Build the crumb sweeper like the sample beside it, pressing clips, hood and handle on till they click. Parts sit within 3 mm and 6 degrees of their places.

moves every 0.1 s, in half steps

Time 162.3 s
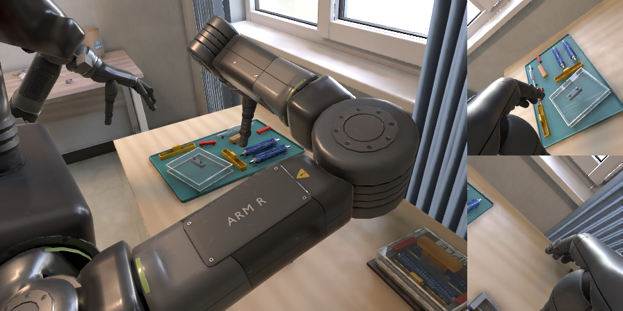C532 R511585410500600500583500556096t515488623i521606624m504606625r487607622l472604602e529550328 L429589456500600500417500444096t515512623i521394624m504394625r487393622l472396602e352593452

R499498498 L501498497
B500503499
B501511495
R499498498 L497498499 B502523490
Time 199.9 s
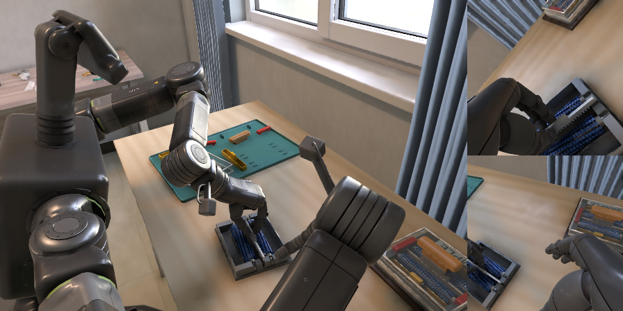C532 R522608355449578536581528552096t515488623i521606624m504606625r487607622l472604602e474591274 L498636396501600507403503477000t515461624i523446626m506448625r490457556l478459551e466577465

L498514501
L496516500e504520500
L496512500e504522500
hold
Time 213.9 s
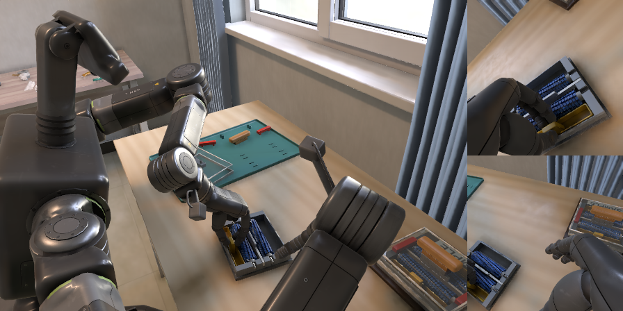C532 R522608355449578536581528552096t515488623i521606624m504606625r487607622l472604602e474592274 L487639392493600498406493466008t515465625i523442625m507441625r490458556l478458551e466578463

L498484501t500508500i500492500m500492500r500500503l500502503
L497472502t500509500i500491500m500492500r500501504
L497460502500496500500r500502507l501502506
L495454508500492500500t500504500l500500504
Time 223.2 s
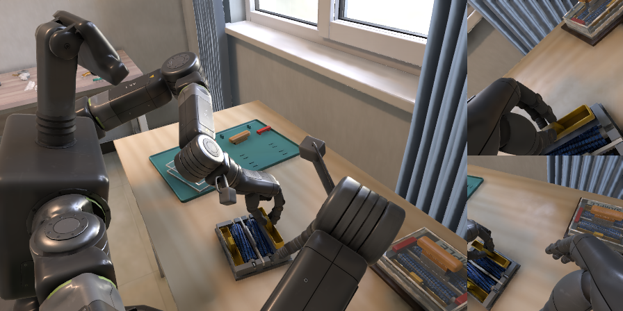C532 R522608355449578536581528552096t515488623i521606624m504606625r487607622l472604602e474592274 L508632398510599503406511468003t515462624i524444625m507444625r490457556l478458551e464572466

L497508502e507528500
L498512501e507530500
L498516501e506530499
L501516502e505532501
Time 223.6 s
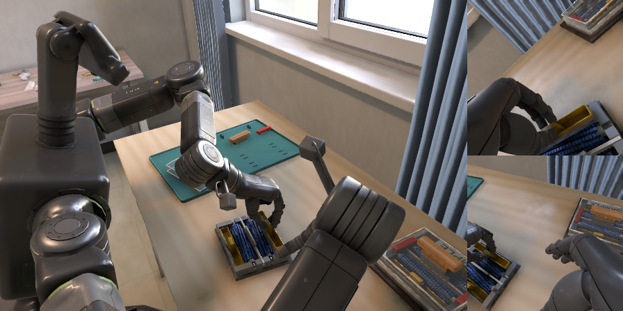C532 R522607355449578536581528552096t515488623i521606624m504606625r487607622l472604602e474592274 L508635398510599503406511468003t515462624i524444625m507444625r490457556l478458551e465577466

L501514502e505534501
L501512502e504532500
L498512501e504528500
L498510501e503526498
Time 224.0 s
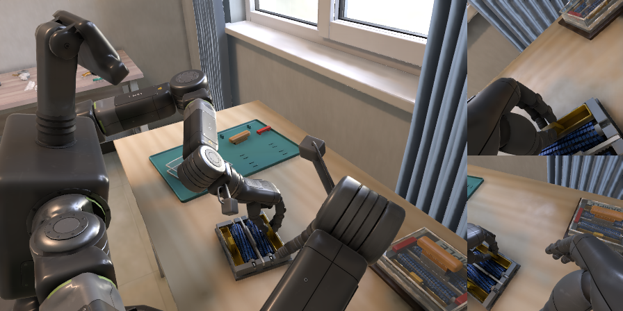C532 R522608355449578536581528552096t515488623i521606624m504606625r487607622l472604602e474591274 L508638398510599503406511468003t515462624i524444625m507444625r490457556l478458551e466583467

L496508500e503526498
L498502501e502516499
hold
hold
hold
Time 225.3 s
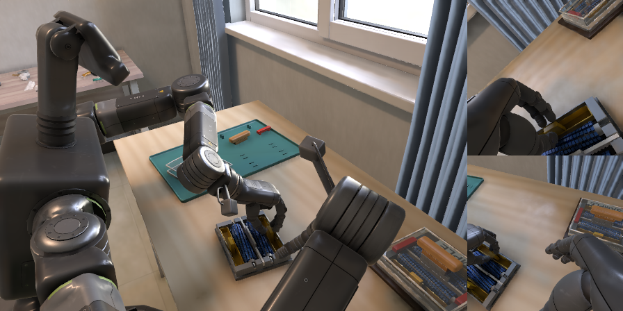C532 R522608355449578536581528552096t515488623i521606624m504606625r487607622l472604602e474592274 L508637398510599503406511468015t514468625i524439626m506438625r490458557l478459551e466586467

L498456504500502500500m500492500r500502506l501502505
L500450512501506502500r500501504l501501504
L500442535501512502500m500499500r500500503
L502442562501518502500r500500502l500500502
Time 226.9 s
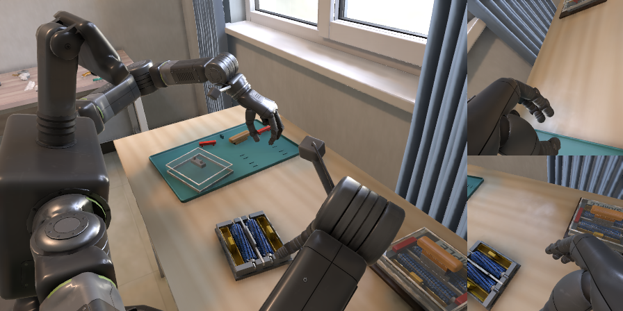C532 R522608355449578536581528552096t515488623i521606624m504606625r487607622l472604602e474592274 L512622473505600499409505541028t515475625i524432626m506432625r490460566l479460559e422588521

L506498622502538503500
L504498623502538503500
L506498622502538503500
L505500621501536502500
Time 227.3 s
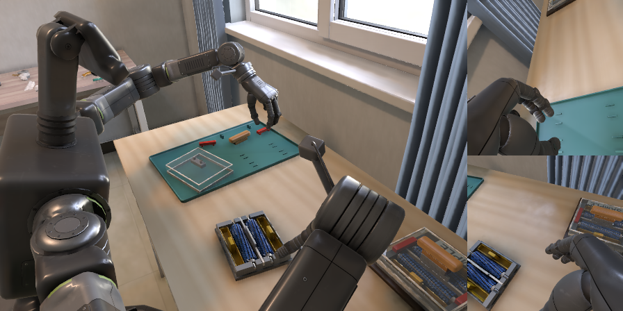C532 R522607355449578536581528552096t515488623i521606624m504606625r487607622l472604602e474592274 L513622497502600499422502563028t515475625i524432626m506432625r490460566l479460559e419592522

L508506621501534502500
L506516618504530502500e549494473
L503536603504528502500
L502552585503524501500
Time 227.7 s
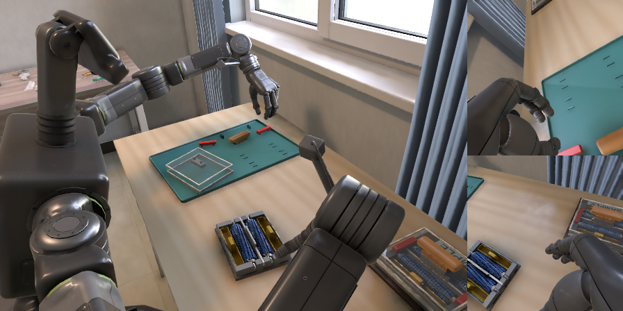C532 R522607355449578536581528552096t515488623i521606624m504606625r487607622l472604602e474591273 L514627519501600499437501577028t515475625i524432626m506432625r490460566l479460559e428592517

L500566554501518502500
L500560528503512501500
L498536508
hold
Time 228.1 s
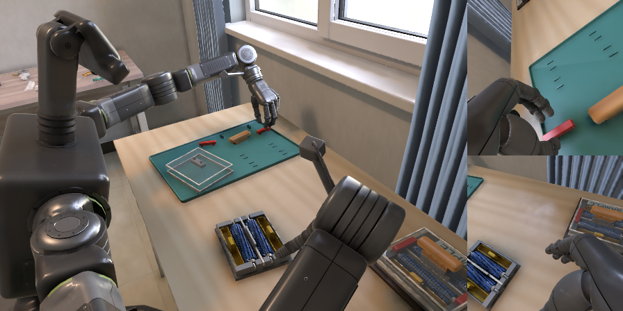C532 R522608355449578536581528552096t515488623i521606624m504606625r487607622l472604602e474591273 L515637524500600500443500582028t515475625i524432626m506432625r490460566l479460559e435595513

hold
hold
hold
L500510500t500494500i500506500m500505500
L502520499500498500500
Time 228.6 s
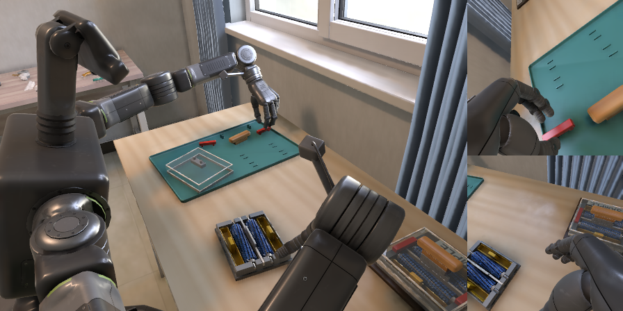C532 R522608355449578536581528552096t515488623i521606624m504606625r487607622l472604602e474591273 L515638524500600500442500582026t515473625i524433626m506433625r490460566l479460559e435596513

L502526499t500495500i500506500m500505500
L499522498t500495500i500506500m500505500
L497514499t500495500i500506500m500505500
L497508499t500495500i500506500m500505500
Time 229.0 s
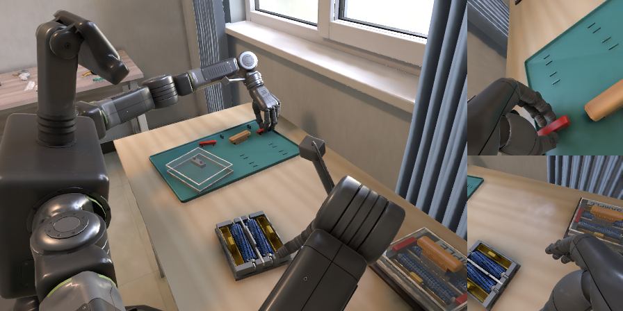C532 R522608355449578536581528552096t515488623i521606624m504606625r487607622l472604602e474591273 L515642524500600500442500581011t515466625i524441626m506440626r490460566l479460559e435598513

Lt500499500i500503500m500506500
Lt500496499i499503499m500502499
Lt501490497i499505498m499503498r500500498l500500499
Lt501484495i498507497m499504497r500500497l500500497
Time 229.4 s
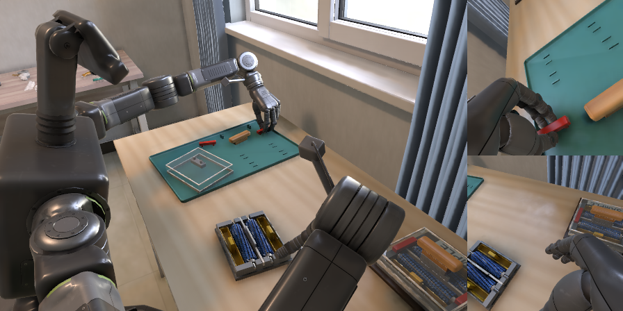C532 R522608355449578536581528552096t515488623i521606624m504606625r487607622l472604602e474591273 L515643524500600500442500581009t515466625i524443626m507442626r490460566l479460559e435598512

Lt501484494m499506497r500500497
Lr500500497l501500498
Lt502486495i499508497r500500497l501499498
L496492500r500500497l501499498
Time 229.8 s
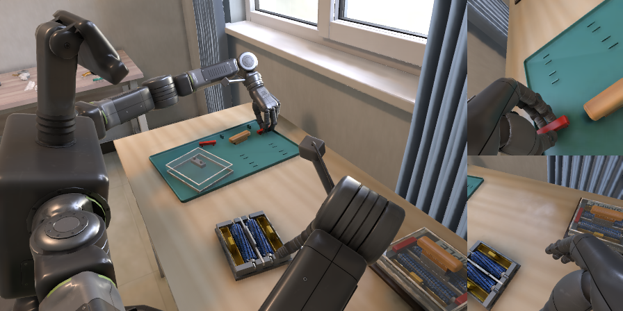C532 R522608355449578536581528552096t515488623i521606624m504606625r487607622l472604602e474591273 L515643524500600500442500581007t515465624i524443626m506442625r490460562l479460556e435598512

L496478500
L497458499r500500497l500500498
L497444495
L493434481500502500500r500499497l500500498
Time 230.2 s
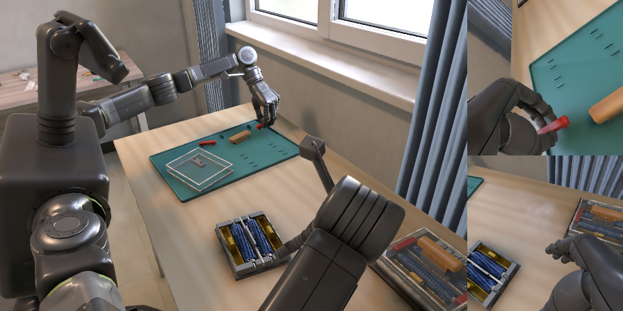C532 R522608355449578536581528552096t515488623i521606624m504606625r487607622l472604602e474591273 L515636524500600500442500581007t515465624i524443626m506442625r490460559l479460553e435595513

L490428460500504500500e482470513
L485430432499506498500e468476521
L478446406500506500500r499499499l500499499e462490525
L474470390498508501500e464504522
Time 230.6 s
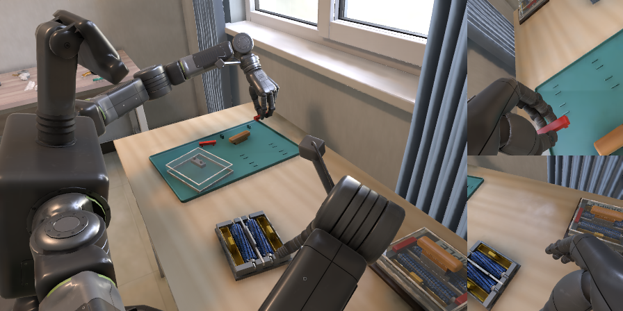C532 R522607355449578536581528552096t515488623i521606624m504606625r487607622l472604602e474591273 L513624512500600500444500583007t515465624i524443626m506442625r490459557l479459552e429591517

L473486381498508501500e473508516
L473494381497508499500r500498499e480508510
L472498379499508498500e493506504
L472498379498508501500e500504500
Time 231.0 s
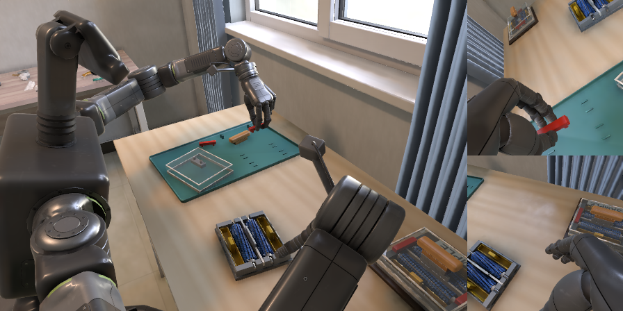C532 R522607355449578536581528552096t515488623i521606624m504606625r487607622l472604602e474591273 L508622488500600500449500586007t515465624i524443626m506442625r490457556l478458551e424592520

L472500379498508501500e511504496
L476498382498510501500e517502490
L475496380499510498500e522498487
L472496379499510498500e529496483
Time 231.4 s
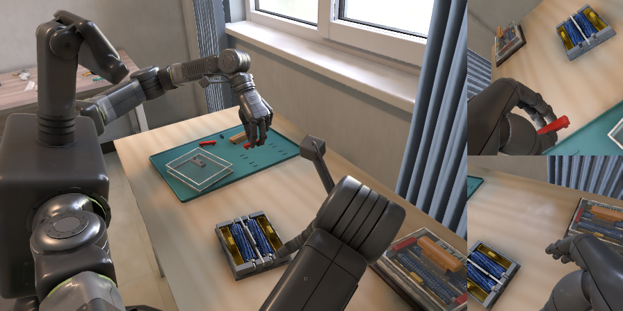C532 R522607355449578536581528552096t515488623i521606624m504606625r487607622l472604602e474591273 L503622464500600500455500589007t515465624i524443626m506442625r490457556l478458551e427592518

L471500382500508500500e534496479
L474498383498508501500e542494473
L474498383497508499500e546492468
L474500383499508498500
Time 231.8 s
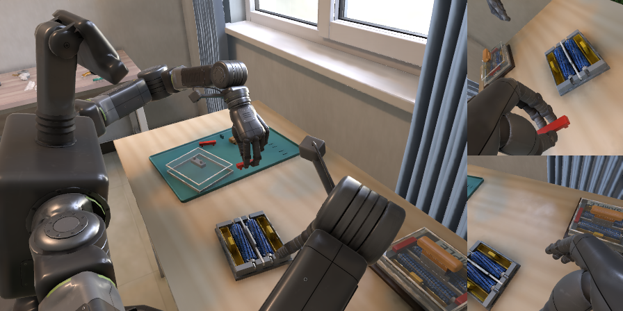C532 R522608355449578536581528552096t515488623i521606624m504606625r487607622l472604602e474591273 L498622440500600500460500592007t515465624i524443626m506442625r490457556l478458551e435591513

L474504383500508500500
L474514387500506500500
L476530398497506499500
L479546422e535514465
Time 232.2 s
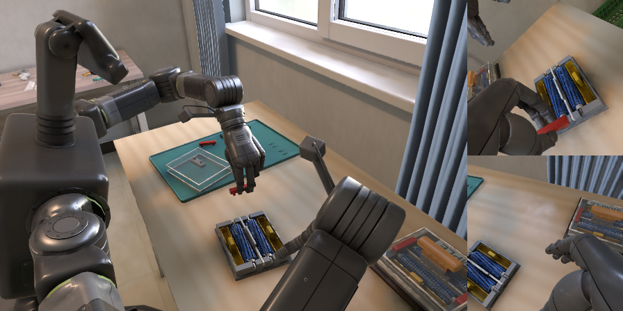C532 R522608355449578536581528552096t515488623i521606624m504606625r487607622l472604602e474591274 L494626417500600500464500593007t515465624i524443626m506442625r490457556l478458551e445590504

L487556454498504501500
L494544483
hold
L497504499
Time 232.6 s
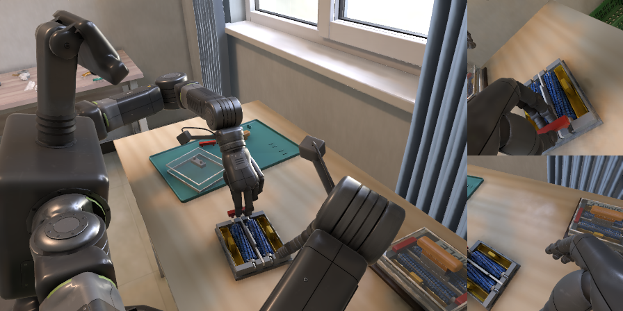C532 R522608355449578536581528552096t515488623i521606624m504606625r487607622l472604602e474591274 L493634411499600500466500594007t515465624i524443626m506442625r490457556l478458551e448594501

hold
hold
L498502504501500497500
L499506505501498497500
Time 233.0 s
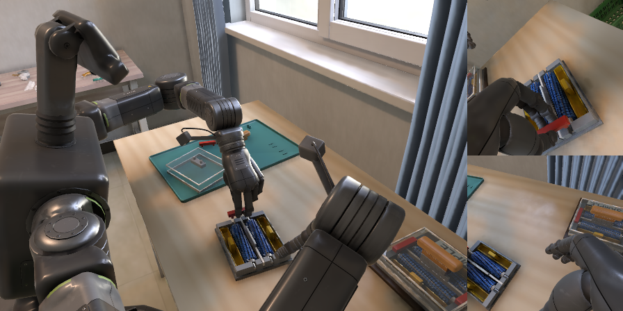C532 R522608355449578536581528552096t515488623i521606624m504606625r487607622l472604602e474591274 L493635411500600500466500594007t515465624i524443626m506442625r490457556l478458551e448594502

L499508505502498499500
L499508503
L498510501
L498510501
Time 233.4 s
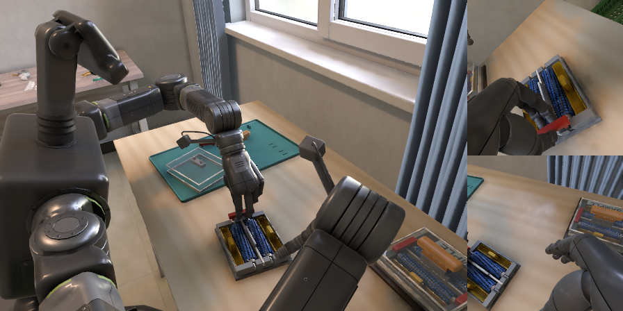C532 R522608355449578536581528552096t515488623i521606624m504606625r487607622l472604602e474591274 L493637411500600501465500594007t515465624i524443626m506442625r490457556l478458551e448595502

L498510501
L498510501
hold
hold
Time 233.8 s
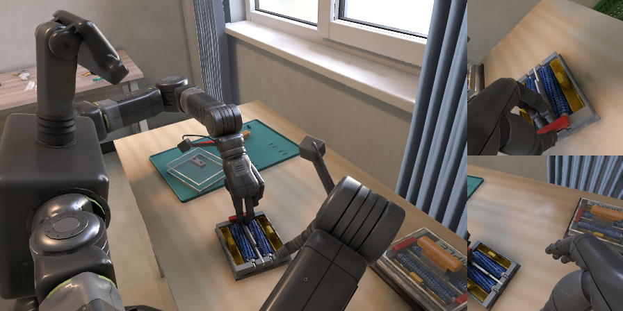C532 R522608355449578536581528552096t515488623i521606624m504606625r487607622l472604602e474591274 L493639411500600500465500594007t515465624i524443626m506442625r490457556l478458551e447596502

hold
L498500501t501493498i499504499m500503499
Lt500501500i500501500m500501500
Li500499500m500499500
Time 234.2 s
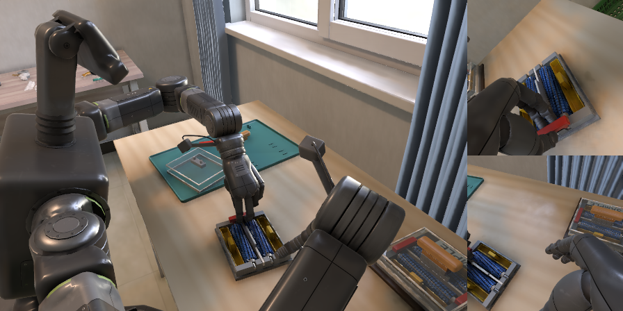C532 R522608355449578536581528552096t515488623i521606624m504606625r487607622l472604602e474591274 L493639411500600500465500594010t515467625i524443626m506442625r490457556l478458551e447596502

Lt500501500i500498500m500498500
L498494501500502500500t500501500i500497500m500497500
L498486501499504498500t500502500i500497500m500496501
L497480502499506498500t500504500i500495500m500494501r500502504l500500502
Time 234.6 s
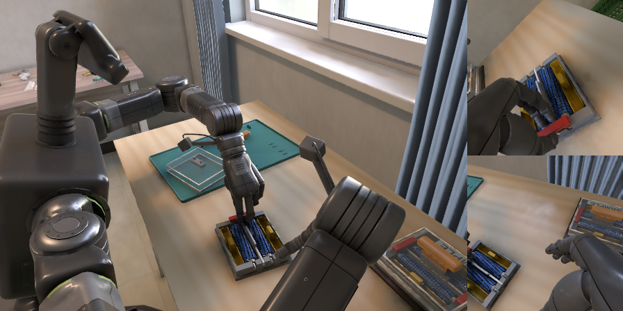C532 R522608355449578536581528552096t515488623i521606624m504606625r487607622l472604602e474591274 L493638411501600500467500594015t515469625i524439626m506438625r490457556l478458551e448596502

L493478509500506500500t500503500m500497500r500501504l500501503
L491486520500504500500r500502507l501502506
L488494526
L490502522r500501505l500500503
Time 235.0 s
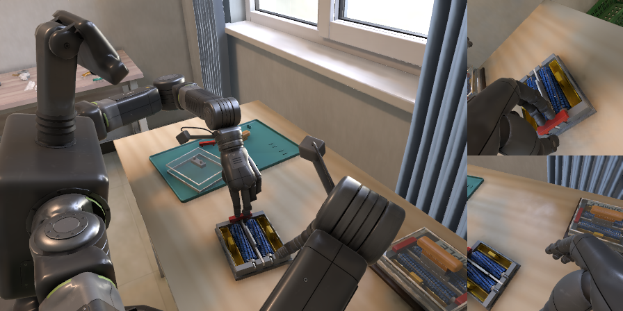C532 R522608355449578536581528552096t515488623i521606624m504606625r487607622l472604602e474591274 L491636415501600500469500595020t515471624i524436626m506436625r490460563l479461557e445596504

L495504510r500500502l500500502
L497510502m501499500r500500502
L497516499
L497520502i499499500l500500501
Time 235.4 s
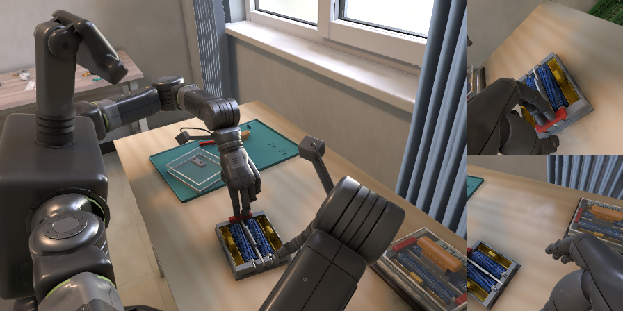C532 R522607355449578536581528552096t515488623i521606624m504606625r487607622l472604602e474591273 L491637415501600499469501595019t515471624i524438625m507436625r490460566l479460559e444597505

L498524504
L498530504i500497501e500506500
L499534505
L497536507i500495502
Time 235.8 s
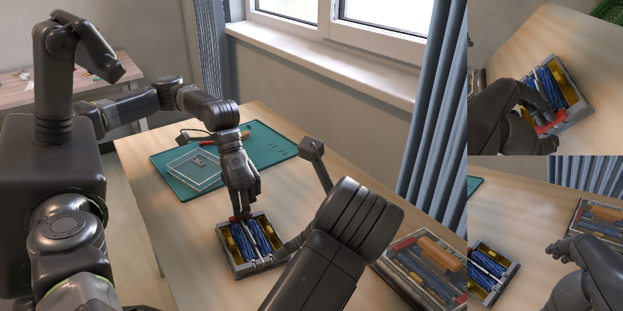C532 R522608355449578536581528552096t515488623i521606624m504606625r487607622l472604602e474591274 L491637415502600498469503595018t515471624i523440624m506438624r490460566l478460559e444597505

L498540508i500494502m500498502
Li501493503m500497503
Li501491504m500496503
Li501490504m500495503
Li501489504m500494503
Li501487504m500493504
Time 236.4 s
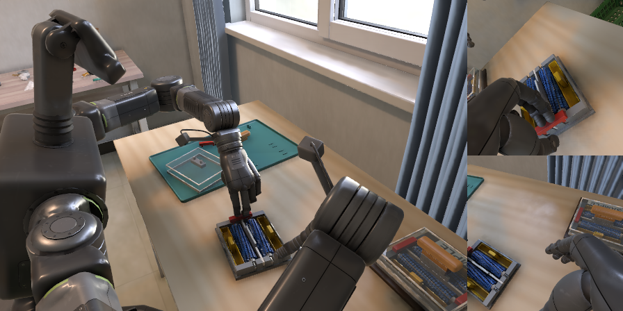C532 R522608355449578536581528552096t515488623i521606624m504606625r487607622l472604602e474591274 L491637415502600497469504595017t515471625i523441623m506439624r490460566l478460559e444597505

L495524508t500504500i501482504m500488504
L495500508i502480504m500487504
L496470512i502480503m500487503
L493438520504502500500i502482502m500490502
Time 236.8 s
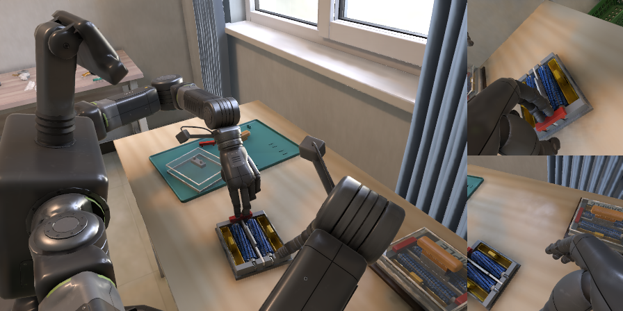C532 R523608355449578536580529552096t515488623i521606624m504606625r487607622l472604602e475592274 L491636416500600499469501595034t515475625i524424627m506427627r490460566l478460559e444596505

L486420546502504499500i500500499m500500499
L473434579500506500500i499510499m500506498e448474545
L469460605500508500500i499511498m500506498e432490555
L471480615500508500500m500504499e424504555
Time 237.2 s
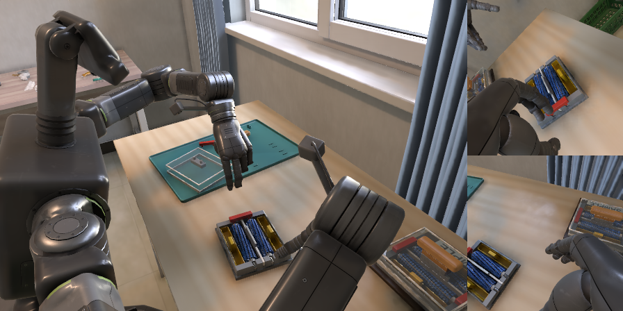C532 R522607355449578536581528552096t515488623i521606624m504606625r487607622l472604602e474592274 L487623430501600500472501596031t515475624i524429626m506430626r490460566l478460559e435591513

L471492618501508502500e420512550
L469498616501508502500i500501500e421514543
L468498617500508500500e421514536
L469500619500508500500e424512532
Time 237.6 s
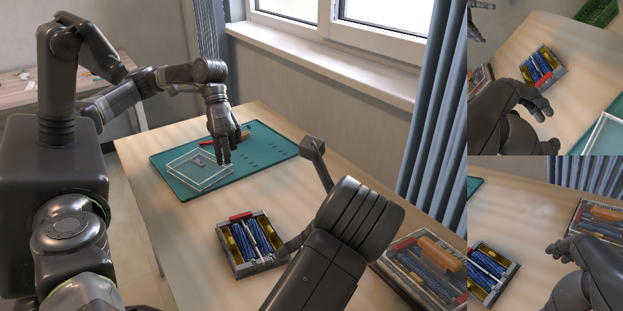C532 R522607355449578536581528552096t515488623i521606624m504606625r487607622l472604602e474591273 L482622450501600500477500597029t515475625i524431625m506431625r490460566l478460559e418593522

L469500619501508502500e431508525
L471502618501510502500e439506518
L469500619501510502500e441504514
L468500617500508500500e446502511
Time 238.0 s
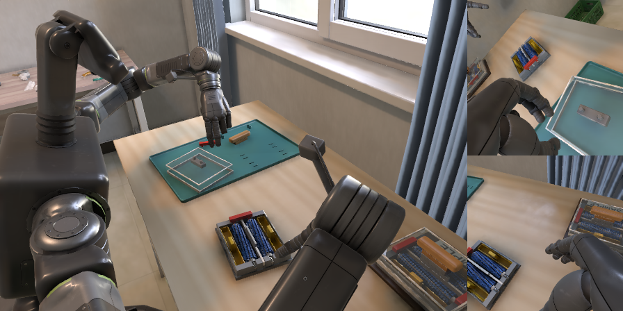C532 R522607355449578536581528552096t515488623i521606624m504606625r487607622l472604602e474591273 L475622477501600499484501599029t515475624i524432625m506431625r490460566l478460559e404594526

L468504615501508502500e454502509
L469510616503508501500
L472526608503508501500
L477548593500506500500
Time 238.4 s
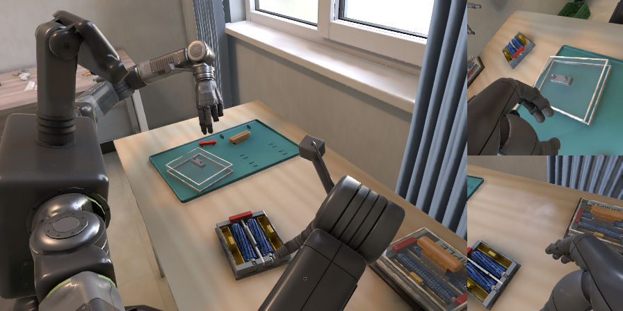C532 R522608355449578536581528552096t515488623i521606624m504606625r487607622l472604602e474592274 L470624497501600500489501599029t515475624i524432625m506431625r490460566l478460559e396595528

L482560567500504500500
L488564538
L495546515503502501500
L499524503
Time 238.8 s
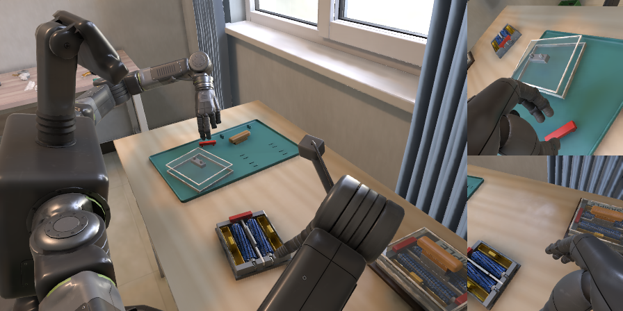C532 R522607355449578536581528552096t515488623i521606624m504606625r487607622l472604602e474592274 L466636509501600499491501600029t515475624i524432625m506431625r490460566l478460559e392599528

L499506498
hold
hold
L499508498t500497500i500502500m500503500
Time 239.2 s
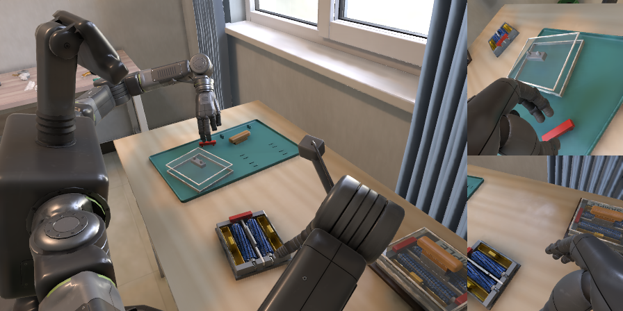C532 R522607355449578536581528552096t515488623i521606624m504606625r487607622l472604602e474592274 L466637509501600500492500600029t515475624i524432625m506431625r490460566l478460559e393599528

L501520497t500495500i500504500m500505500
L501526497t500495500i500505500m500505500
L499522498t500495500i500505500m500505500
L499516498t500496500i500505500m500505500
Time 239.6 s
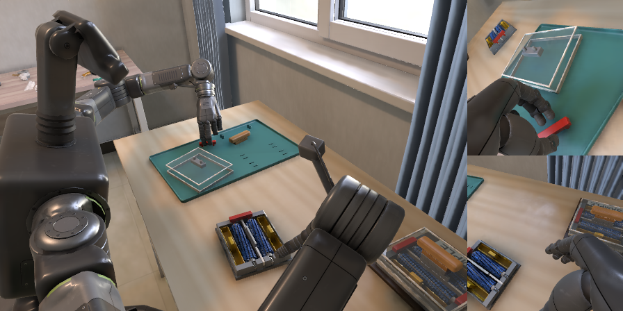C532 R522608355449578536581528552096t515488623i521606624m504606625r487607622l472604602e474592274 L467642509500600500492500600018t515469625i524437625m506437625r490460566l478460559e393601528

L499510498t500495500i500505500m500505500
Lt500495500i500505500m500505500
Lt500495500i500505500m500505500
Lt500498499i500501499m500501499
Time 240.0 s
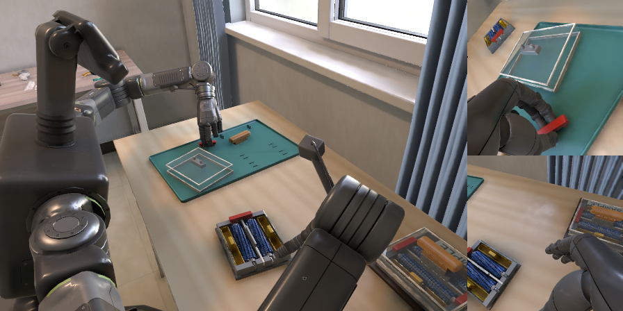C532 R522607355449578536581528552096t515488623i521606624m504606625r487607622l472604602e474592274 L467643508501600500492500600009t515466625i524442626m506442626r490460566l478460559e392601528

Lt501492497i499502499m500503498r500500499l501500499
L498500501t501487495i499505498m500505497r500500497l501500497
Lt501485495i499507498m500507497
Lr500500497l500500497
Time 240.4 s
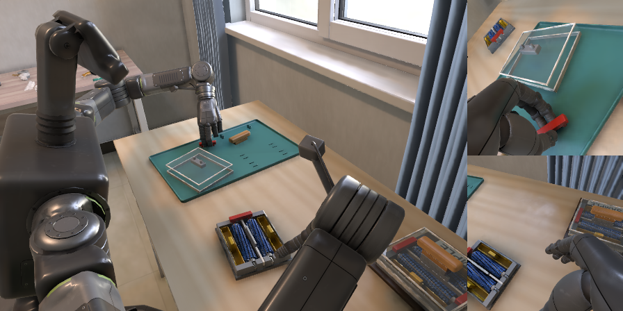C532 R522608355449578536581528552096t515488623i521606624m504606625r487607622l472604602e474592274 L467643509501600500492500600008t515464624i524442625m507442625r490460563l479460557e392601528

L497490499r500500497e503490501
L497476499r500500497l500499498
L499458498500500500500r500500497l501499498
L499450498
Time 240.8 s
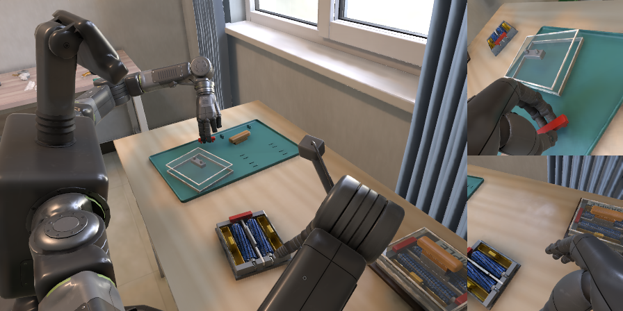C532 R522607355449578536581528552096t515488623i521606624m504606625r487607622l472604602e474591274 L467638508500600500492500600008t515464624i524442625m507442625r490460560l479459554e393599528

L503440486r500499497l500499498
L509428464500498500500
L516430437500496500500
L522444412r499499499l500499498e533482497
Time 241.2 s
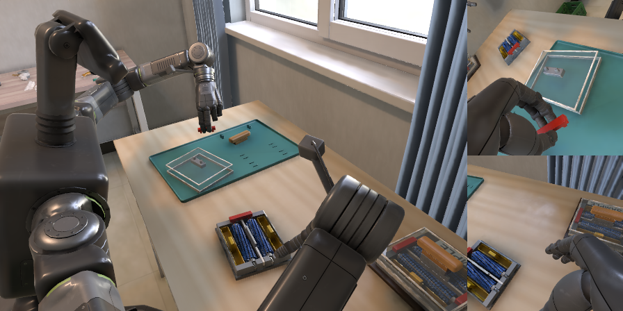C532 R522607355449578536581528552096t515488623i521606624m504606625r487607622l472604602e474591274 L469625500500600500490500599008t515464624i524442625m507442625r490459557l478458552e396596528

L526466396500496500500
L528482387500496500500
L529494385498494501500t502486496r500498499
L529498385e557498487
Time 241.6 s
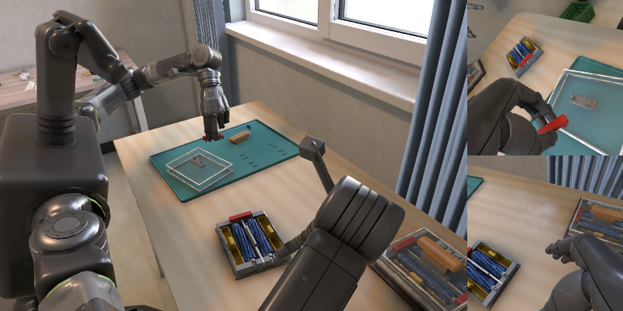C532 R522608355449578536581528552096t515488623i521606624m504606625r487607622l472604602e474591274 L475622478499600500487500599007t515464624i524442625m507442625r490457556l478458551e405595526

L530498386499494498500e558494484
L529496385499494498500e567494479
L529498385499494498500e572496473
L530500386499494498500e576494468
